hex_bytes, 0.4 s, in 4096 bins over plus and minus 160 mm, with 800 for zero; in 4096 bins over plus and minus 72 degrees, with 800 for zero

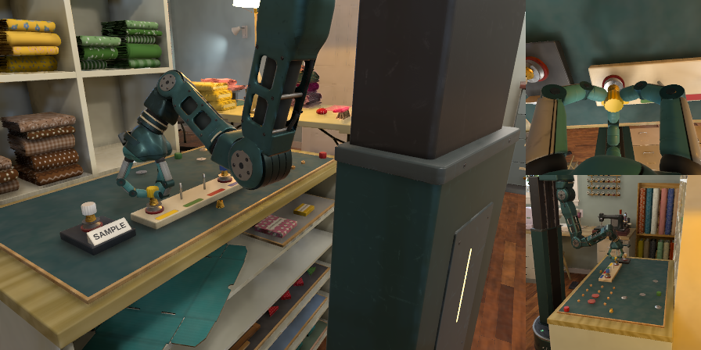R -247 302 754, 0 100 0, 93 0 36, 21, tips 0 -19 135, 17 10 135, -16 9 136. Base. Camera 1145, 0 32 95, 100 1 0

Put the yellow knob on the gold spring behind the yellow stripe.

7F480A7E47FA7F7889D1A8007D380284281B80F7C781D810800800800
